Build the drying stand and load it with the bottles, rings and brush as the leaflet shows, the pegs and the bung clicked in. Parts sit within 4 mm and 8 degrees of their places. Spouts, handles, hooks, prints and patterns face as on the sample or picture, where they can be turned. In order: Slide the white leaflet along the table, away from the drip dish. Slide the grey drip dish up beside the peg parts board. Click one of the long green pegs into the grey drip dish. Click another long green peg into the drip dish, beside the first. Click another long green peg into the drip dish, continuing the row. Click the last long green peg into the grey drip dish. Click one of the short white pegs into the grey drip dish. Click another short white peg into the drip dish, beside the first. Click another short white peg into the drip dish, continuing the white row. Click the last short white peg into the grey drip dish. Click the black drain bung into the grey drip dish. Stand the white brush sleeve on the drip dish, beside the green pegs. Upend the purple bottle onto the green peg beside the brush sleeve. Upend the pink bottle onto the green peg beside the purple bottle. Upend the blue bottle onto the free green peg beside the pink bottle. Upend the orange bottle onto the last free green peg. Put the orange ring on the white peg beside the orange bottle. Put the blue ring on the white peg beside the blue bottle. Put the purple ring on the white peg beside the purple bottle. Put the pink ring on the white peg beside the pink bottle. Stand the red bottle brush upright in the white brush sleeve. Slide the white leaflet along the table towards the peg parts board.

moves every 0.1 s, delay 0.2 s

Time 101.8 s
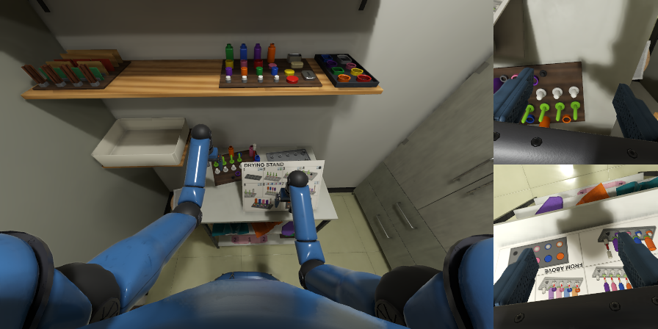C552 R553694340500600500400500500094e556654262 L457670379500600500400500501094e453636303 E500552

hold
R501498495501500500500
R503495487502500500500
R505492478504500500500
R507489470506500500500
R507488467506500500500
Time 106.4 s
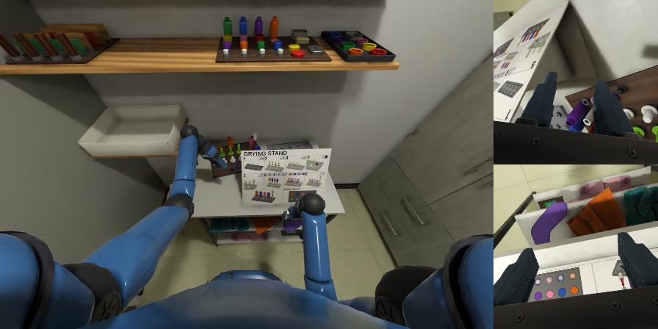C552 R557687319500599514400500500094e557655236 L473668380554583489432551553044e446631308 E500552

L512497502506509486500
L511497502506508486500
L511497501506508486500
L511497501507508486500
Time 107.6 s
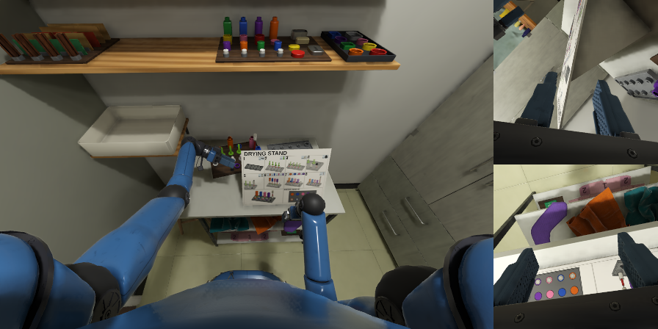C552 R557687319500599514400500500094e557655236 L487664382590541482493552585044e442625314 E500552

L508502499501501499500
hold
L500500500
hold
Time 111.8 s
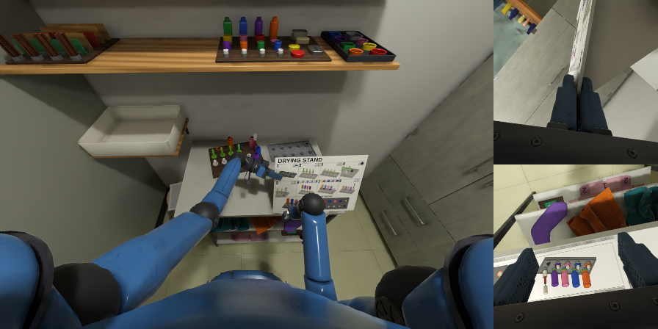C552 R557687319500599514400500500094e557655236 L548671366591537482497550587008e469634302 E500552

L535498490
L535499490
L533499490
L526499492
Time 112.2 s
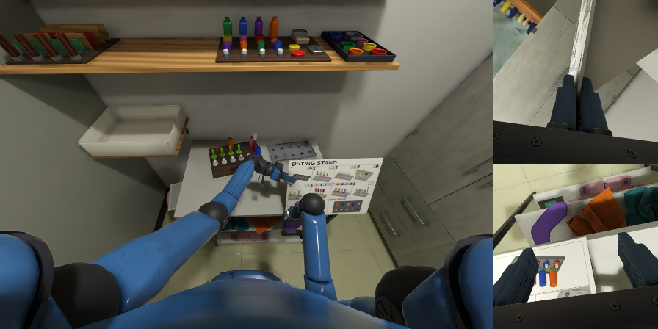C552 R557687319500599514400500500094e557655236 L564671361591537482497550587008e476631302 E500552

L518499494500500499528
L509499497
hold
hold
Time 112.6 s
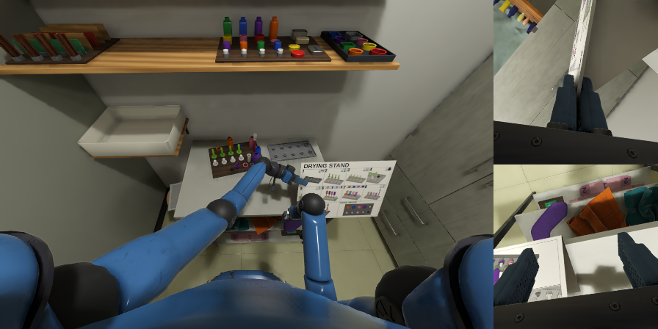C552 R557687319500599514400500500094e557655236 L576671358591537482497550587008e482628302 E500552

hold
hold
hold
hold
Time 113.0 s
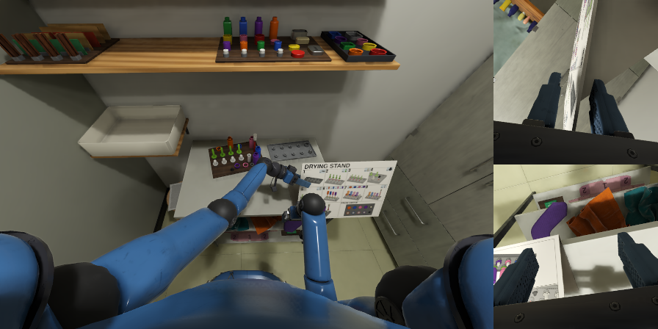C552 R557687319500599514400500500094e557655236 L576671358591536482497550587036e483628302 E500552

L491496501
L482492503
L477491504
L476491504
L480493500
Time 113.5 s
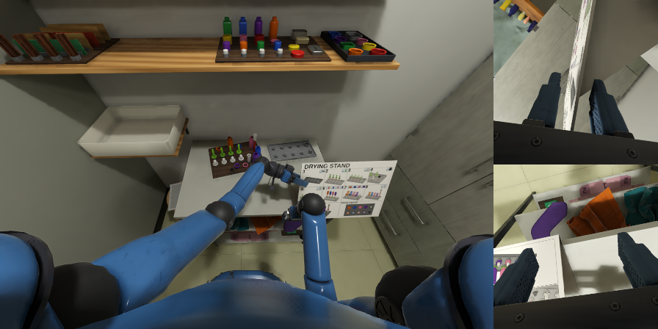C552 R557687319500599514400500500094e557655236 L572669358591536482497550587036e480630301 E500552

L485496494
L490501483
L492506474
L492508468
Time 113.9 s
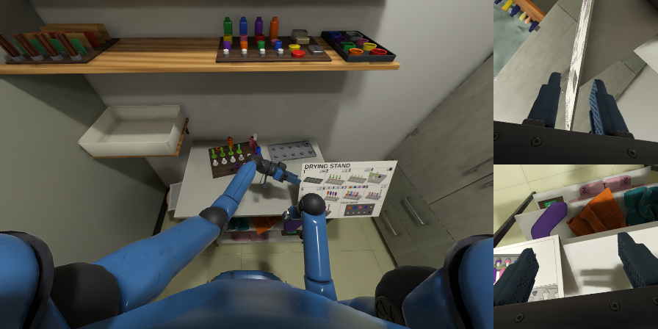C552 R558687319500599514400500500094e557655236 L564666358591536482497550587036e475635297 E500552

L492507467
L494506473
L496505481
L498503491
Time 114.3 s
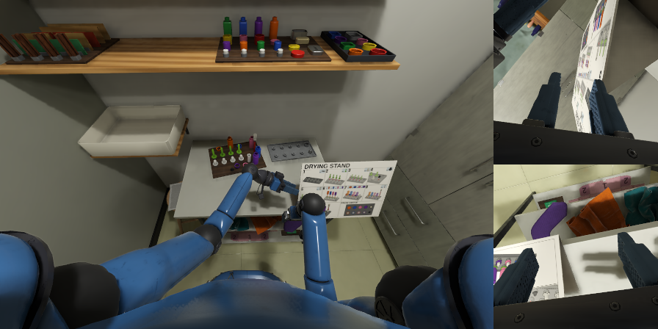C552 R557687319500599514400500500094e557655236 L560669345591537482497550587036e469644285 E500552

hold
hold
hold
hold
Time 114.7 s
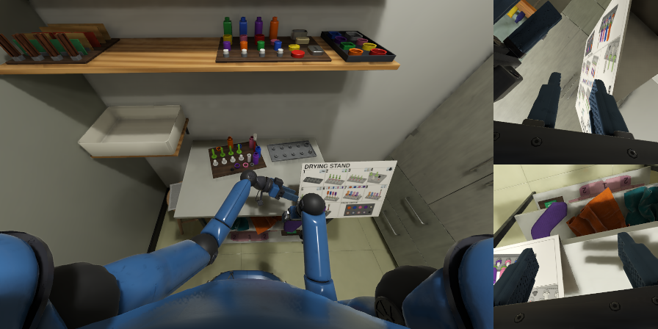C552 R557687319500599514400500500094e557655236 L559671340591536482497550587036e467647280 E500552

B500500502
B501498510
B503496520
L500500500 B504494530
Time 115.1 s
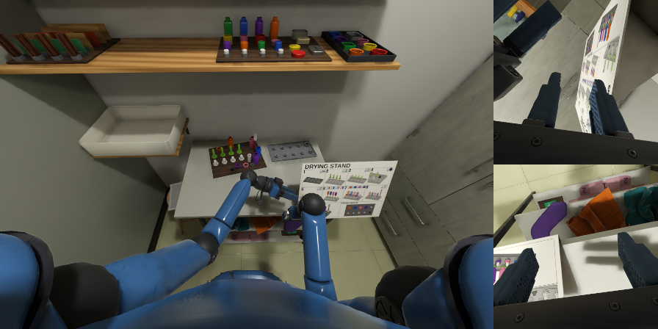C552 R557687319500599514400500500094e557655236 L559671340591536482497550587036e468647281 E500552

B505493540
B507491549
B508490556
B509489563
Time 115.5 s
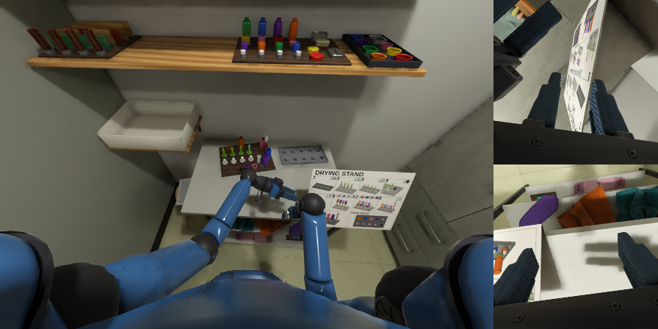C552 R557687319500599514400500500094e556655234 L559671340591536482497550587036e468647281 E500552

B509488569
B510487573
B510487575
B511487577
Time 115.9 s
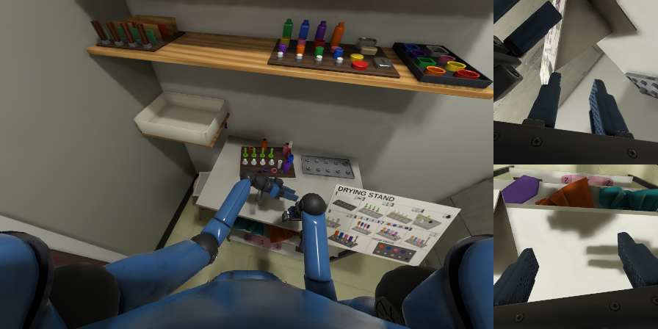C552 R557687319500599514400500500094e556655234 L559671340591536482497550587036e468647281 E500552

B511487578
B511487576
B510487573
B509488569
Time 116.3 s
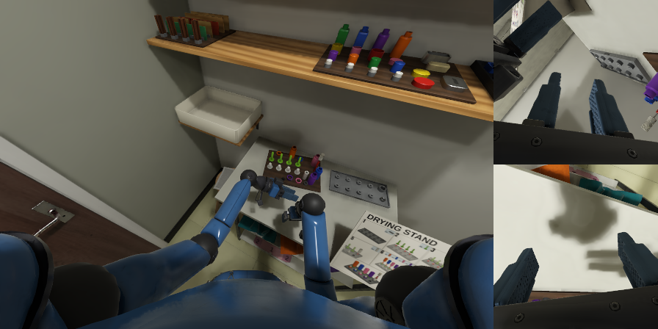C552 R557687319500599514400500500094e556655234 L559671340591536482497550587036e468647281 E500552

B508489563
B508490556
B507492549
B505493540
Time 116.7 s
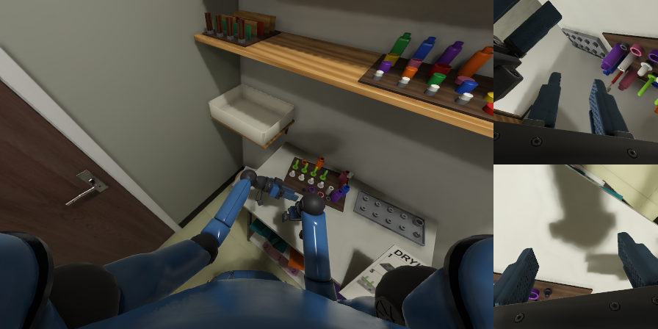C552 R557687319500599514400500500094e556655234 L559671340591536482497550587036e468647281 E500552

B504495531
B503496521
B501498510
hold
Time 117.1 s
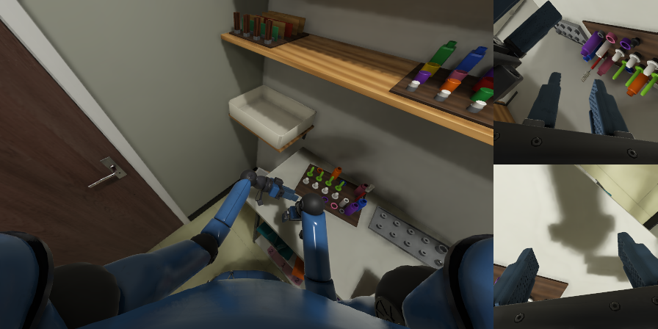C552 R557687319500599514400500500094e557655235 L559671340591536482497550586036e468647280 E500552

hold
hold
hold
hold
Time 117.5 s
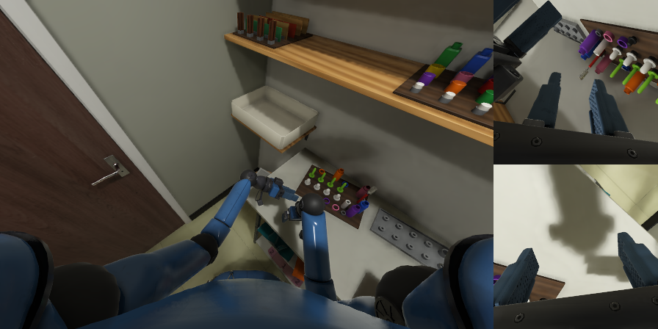C552 R557687319500599514400500500094e557655236 L559671340591536482497550587036e467647280 E500552

E497500
E479500
E449501
E416501
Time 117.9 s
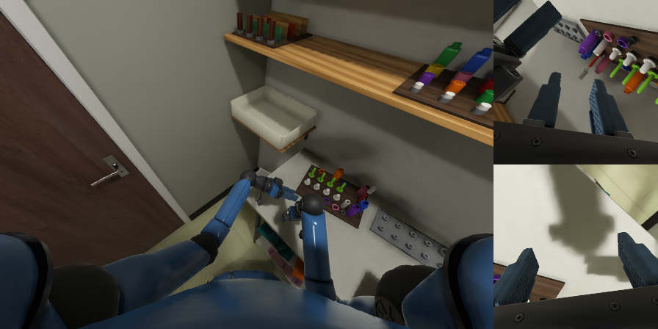C552 R557687320500599514400500500094e557655236 L558671341592536483496550586036e467647280 E500552

E393502
E387502
E401502
E431501
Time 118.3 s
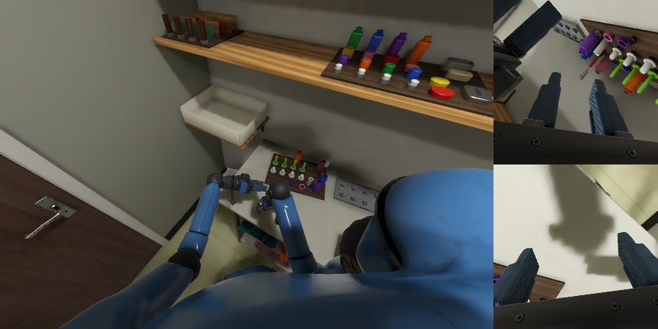C552 R523686333495599513407500464094e552655255 L516671353592536516466550580036e453647264 E479552

hold
hold
hold
hold
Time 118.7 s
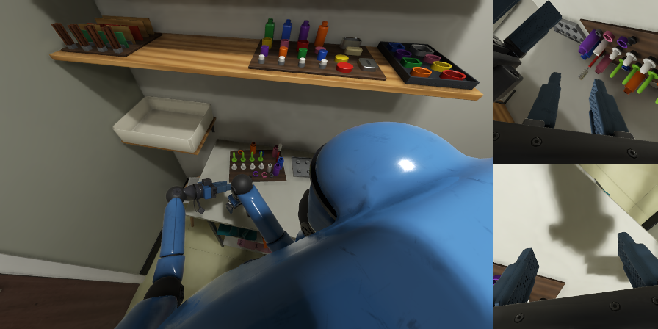C552 R493686335491599511421500439094e544655269 L481670352583536542444550566036e446647248 E462552

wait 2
R501500501
R508501507500503500500
R516501515501506499500
R525502524501509499500
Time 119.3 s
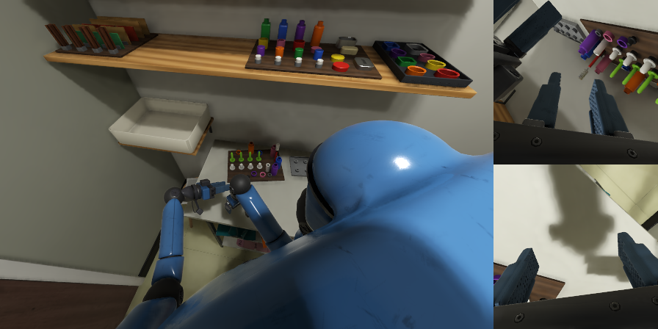C552 R492686335491599511422500438094e544655269 L480670352583536543444550566036e446647248 E462552

R532503531501511499500
R536503534502512499500
R537503535502513499460
R538502535502513499460
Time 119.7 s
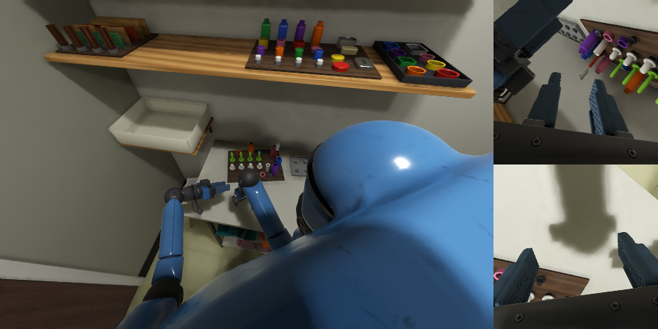C552 R502687345494599513414501448094e541655270 L480670352583536543444550566036e446647248 E462552

R538501535502513498460
R538500536503513498460
R538500536503513499465
R537500536503513499500
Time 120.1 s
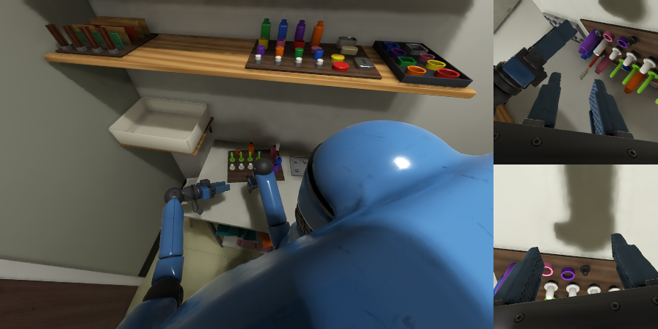C552 R519689360498599516406503466073e537655277 L480670352583536543444550566036e446647248 E462552

R537500536503513499500
R538500536503513499500
R538500536503512500500
R537501536503512500500
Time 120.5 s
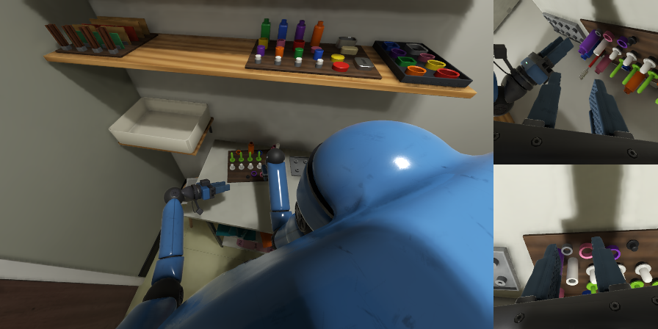C552 R536689376502598520401505486038e537655288 L480670352583536543444550566036e446647248 E462552

R537501535503512500500
R537501535504512500500
R538502536504512500500
R537504536504513500500
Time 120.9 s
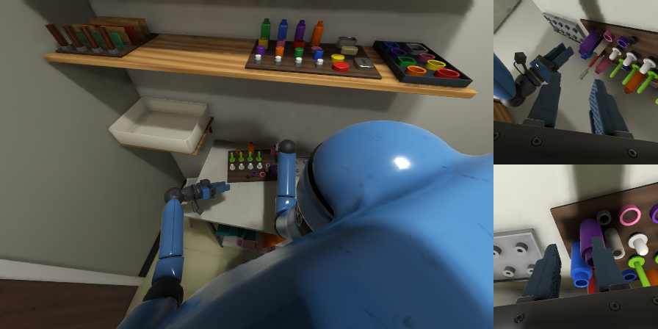C552 R552689392506597523400505504038e540652302 L480670352583536543444550566036e446647248 E462552

R537505536504513500500
R537507535504513500500
R535510534504513500500
R530514530504512501500
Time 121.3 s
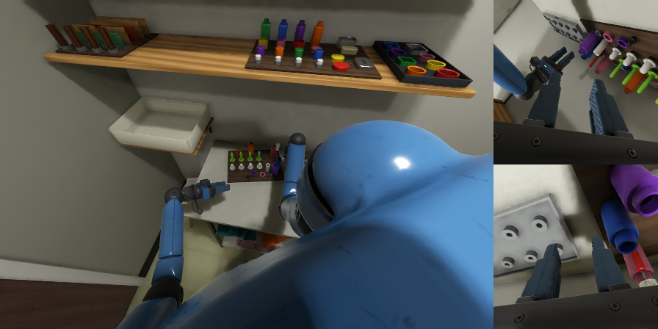C552 R569691408510596527403503524038e546646315 L480670352583536543444550566036e446647248 E462552

R524517524504510501500
R515518514503506500500
R506516506
R501509502501501500500
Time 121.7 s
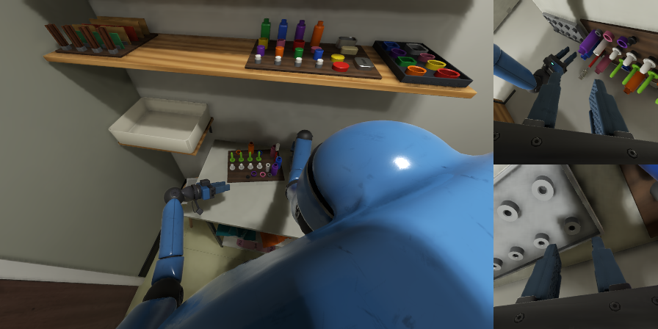C552 R583697421514595530409500541038e552639327 L480670352583536543444550566036e446647248 E462552

hold
hold
hold
hold
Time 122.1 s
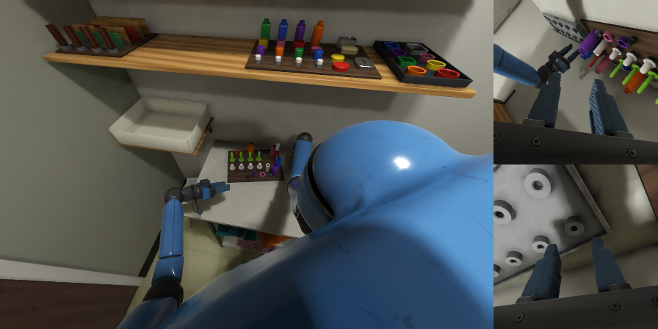C552 R585702423514594531410500543038e553637329 L480670352583536543444550566036e446647248 E462552

R501507503
R503515506
R503519506
R501521503
R500518501
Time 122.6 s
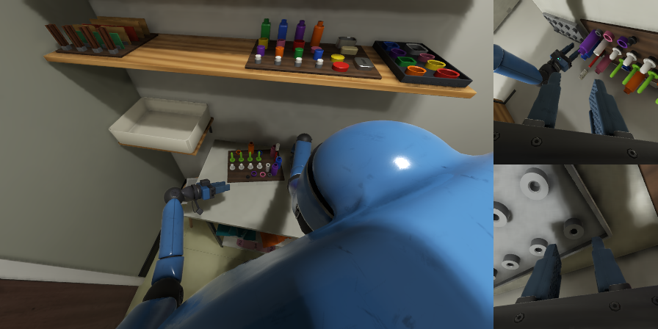C552 R585705425514594531410500543038e554635331 L480670352583536543444550566036e446647248 E462552

R500513500
hold
R500501500
hold
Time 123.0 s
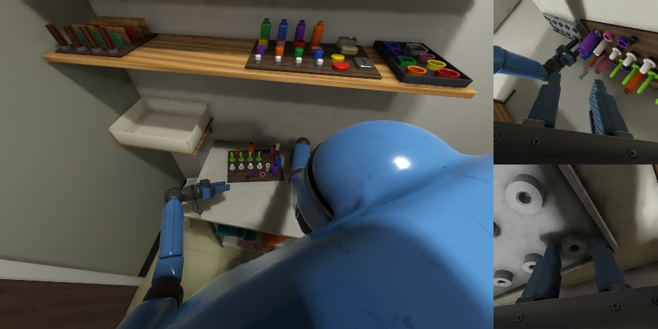C552 R585713425514594531410500543038e555632335 L480670352583536543444550566036e446647248 E462552

R500500500500500499462
hold
R500500499500500500500
hold
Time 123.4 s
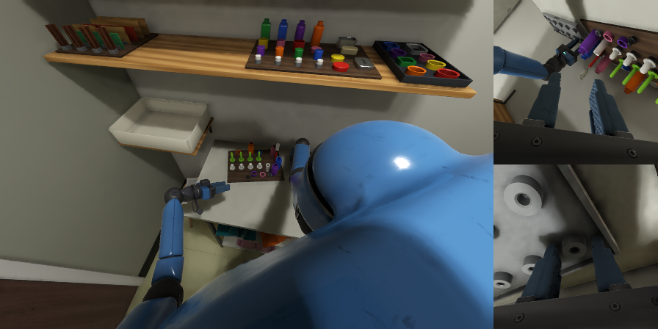C552 R585714426515594531410500543038e555632335 L480670352583536543444550566036e446647248 E462552

hold
hold
hold
hold
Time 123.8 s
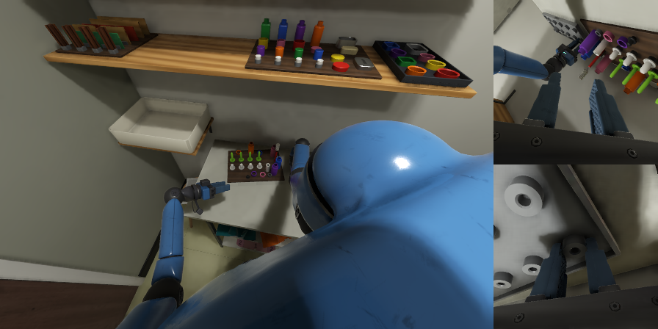C552 R585714425515594531410500543026e555632335 L480670352583536543444550566036e446647248 E462552

R500499493500499500500 L499500489
R501499485500497501500 L497500476
R502498476500494500500 L496499463
R503498468500493500500 L495498453
R502497463500493500500 L495499448
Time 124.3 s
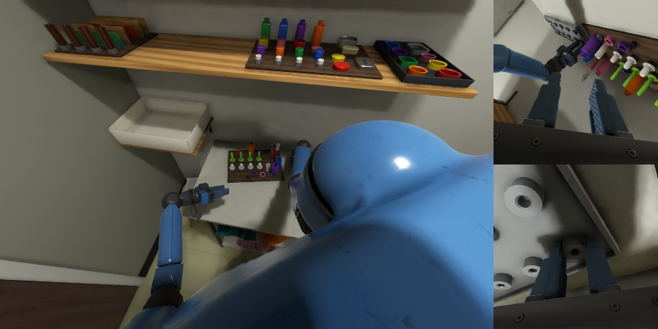C553 R586714421513594532408500539026e555635330 L479671344582537543443550566036e446649242 E462552

R501497461500492500500 L494500447
R498498462500492500500 L494500448
R496498462500492500500 L494500449
R492498462500493500500 L495500453
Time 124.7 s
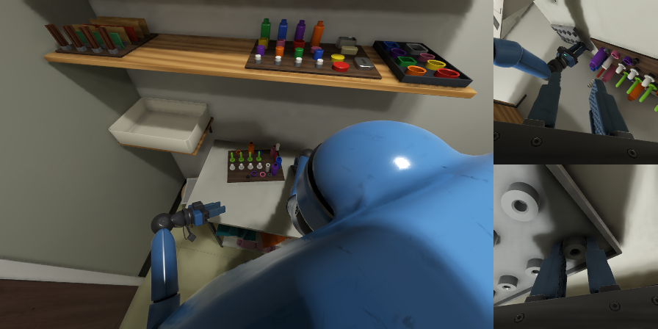C552 R586714405509594533404500527026e552646314 L476670322582537543443550565036e449654223 E462552

R489498463500494500500 L496500459
R483499465500495500500 L496500469
R479499468500496500500 L497500479
R473499471499496500500 L498500489
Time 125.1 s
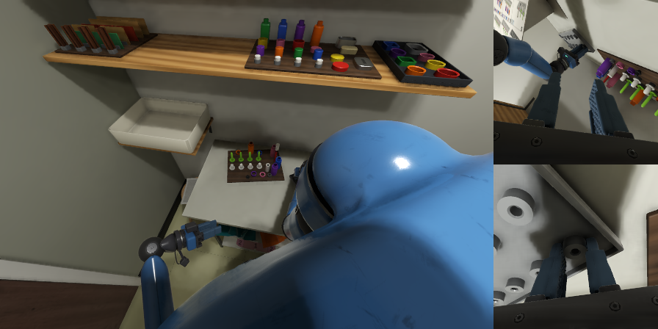C552 R582714389506594534401500516026e547652298 L474670303582537543443550566036e455655205 E462552

R469499475
R467499480500499500500
R465500484
R463499487500501500500
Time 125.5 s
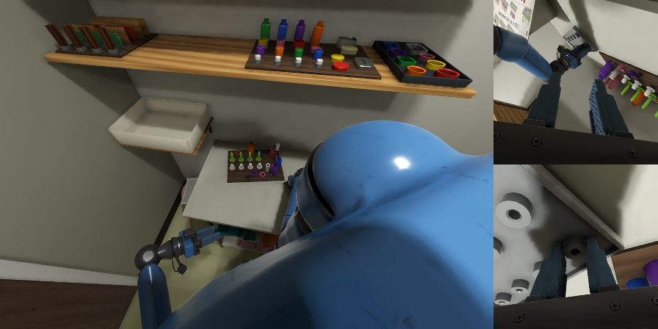C552 R570714377504594534401500511026e540655283 L473670299582536543444550566036e457655200 E462552

R462499490
R462499492500502500500
R462499494500502500500
R461499497500502500500
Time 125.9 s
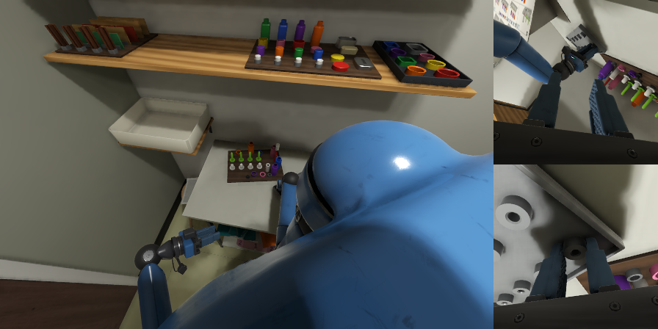C552 R554714372505594534401500513026e537655274 L474670299583536543444550566036e457655201 E462552

R460499498500502501500
R460499499500503500500
R461498500500503500500
R461498501500502501500
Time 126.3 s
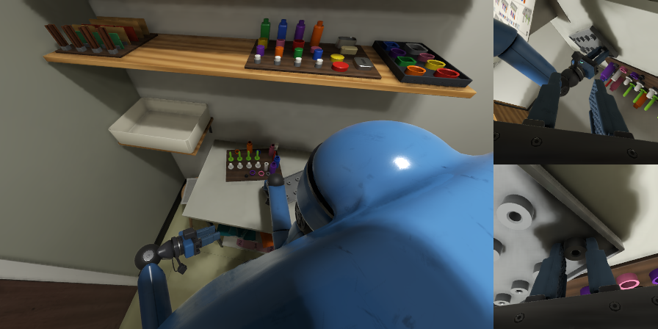C552 R536714370506594533402500518026e537655270 L473670299583536543444550566036e457655201 E462552

R461498501500502500500
R461498501500503500500
R460498501500503501500
R460499502500503500500
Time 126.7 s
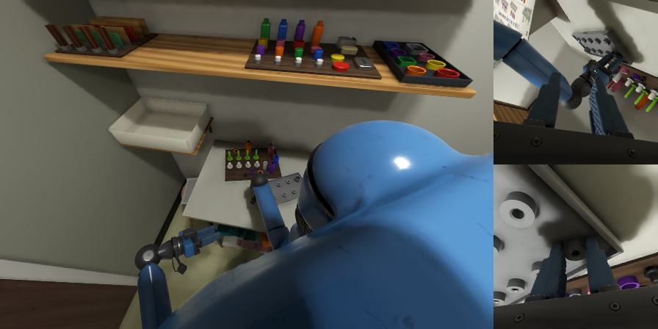C552 R519714370508594533403500523027e538655273 L473670299583536543444550566036e457655201 E462552

R461499502500503500500
R461498502500503501500
R462498502500503500500
R461498502500503500500
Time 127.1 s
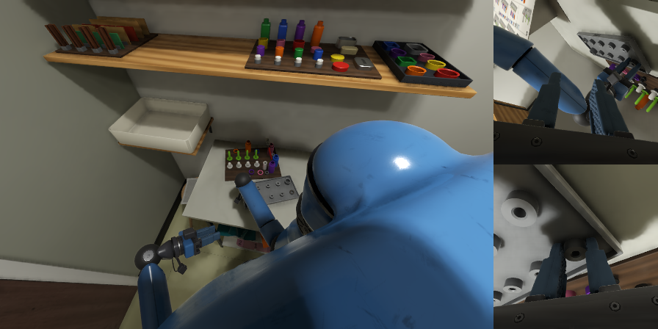C552 R502714371510594533404500529027e535655280 L474670299583536543444550566036e457655201 E462552

R461498502500503500500
R461498502500503500500
R461498501500503500500
R461498501500503500500
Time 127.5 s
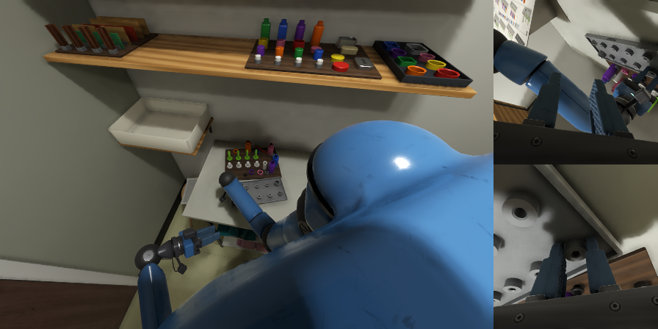C552 R485714372512594532406500534027e528654289 L474670299583536543444550566036e457655201 E462552

R462498501500503500500
R462498501500503500500
R461498501500502500500
R461498501500502500500
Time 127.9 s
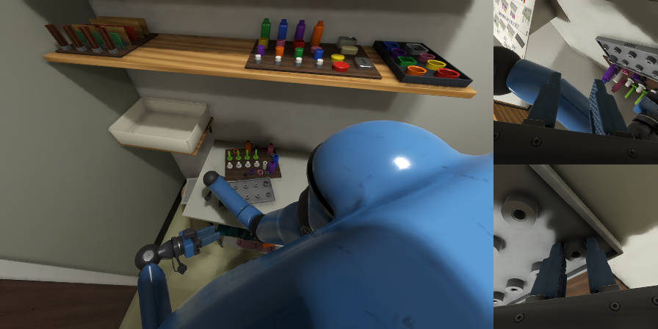C552 R468714372514594532408500539027e518651296 L474670299583536543444550566036e457655200 E462552

R461498501500502500500
R463498500500503500500
R466498500
R472498500500501500500
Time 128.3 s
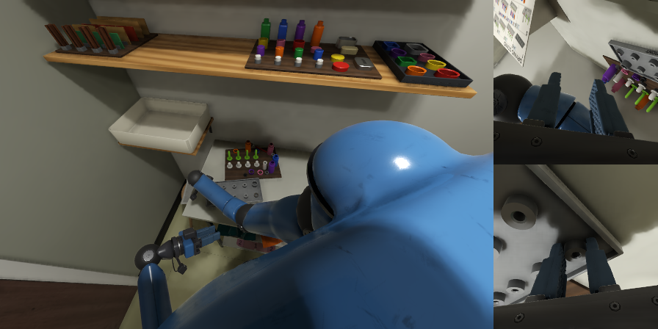C552 R451714373515594531410500543026e505645304 L474670299583536543444550566036e457655200 E462552

R480498499500501500511
R490498499
hold
R500498500
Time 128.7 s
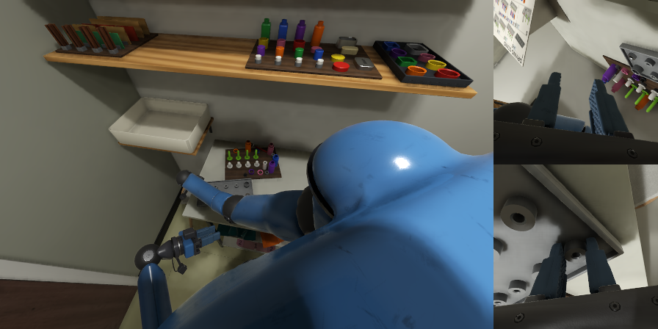C552 R441714373515594531411500545027e494637309 L474670299583536543444550566036e457655200 E462552

hold
hold
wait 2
R501489500
R501478500
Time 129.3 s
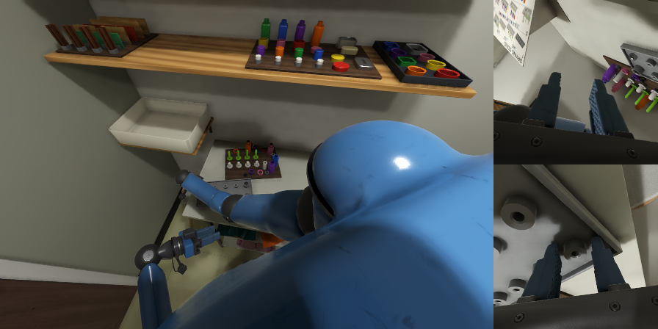C552 R440714373515594531411500545038e493637309 L474670299583536543444550566036e457655201 E462552

R504474501499498500500
R509474502498496500490
R518472506498493500500
R527472509497489500500
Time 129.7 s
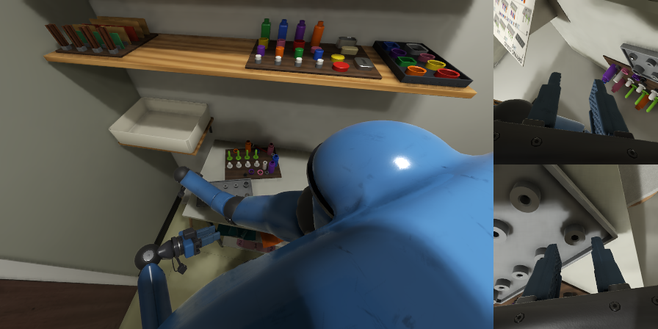C552 R441706373515594531410500543038e496639308 L474670299583536543444550566036e457655201 E462552

R530473510497488501500
R527475509497489501500
R521480507498491500500
R514487505499494500500
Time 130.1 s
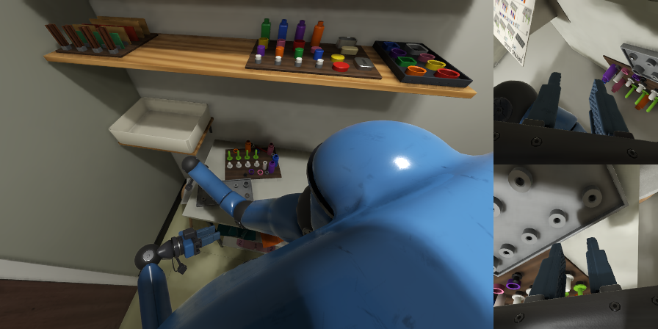C552 R451693377509595529405500530028e505644306 L474670299583536543444550566036e457655201 E462552

R507494502
hold
hold
hold
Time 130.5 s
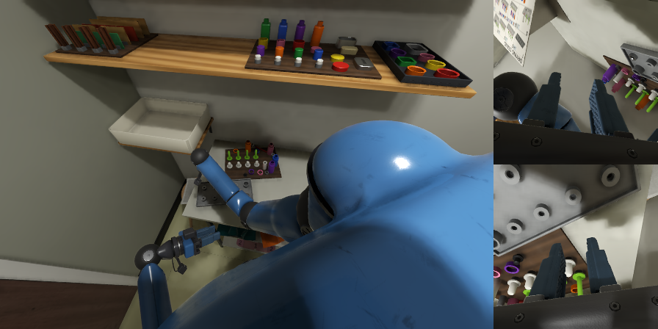C552 R458687379506596527402500520028e509646306 L474670299583536543444550566036e457655201 E462552

B501502497
B506507489
B514513479
B521520468
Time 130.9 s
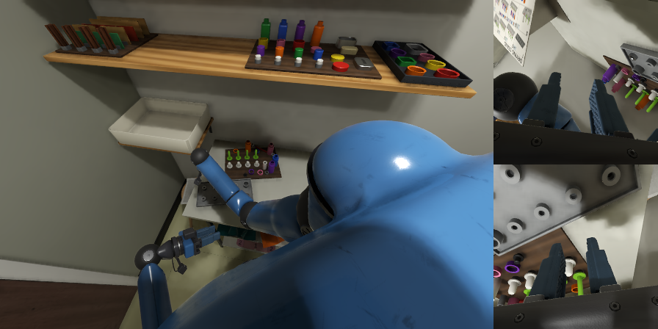C552 R458687379506596527402500521028e509645306 L473670299583536543444550566036e457655201 E462552

B526526459
B531530452
B534533447
B536534444
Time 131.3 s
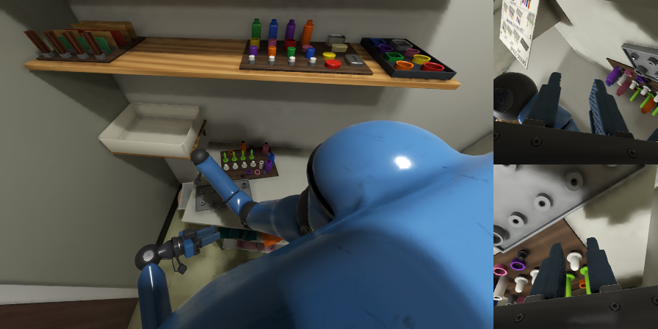C552 R457687379506596527402500521028e508645306 L473670299582537543444550566036e456655201 E462552

B535533444
B534532447
B531529452
B527525458
